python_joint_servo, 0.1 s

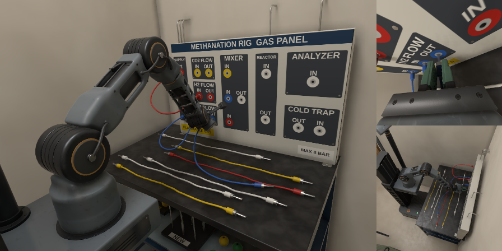R joints -2 51 94 151 33 62, 712 67 116, 87 29 -40, -4 -77 -64, 14. Torso joints 512. Base. Camera -157 -483 485, 74 57 -35, 58 -81 -10
arm.servo_j([-0.028, 0.887, 1.639, 2.644, 0.583, 1.083])
arm.gripper.move(0.014)
torso.move(0.512)
base.move(0.000, 0.000, 0.000)

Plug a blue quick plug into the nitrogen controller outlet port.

arm.servo_j([-0.024, 0.930, 1.548, 2.599, 0.542, 1.132])
arm.gripper.move(0.000)
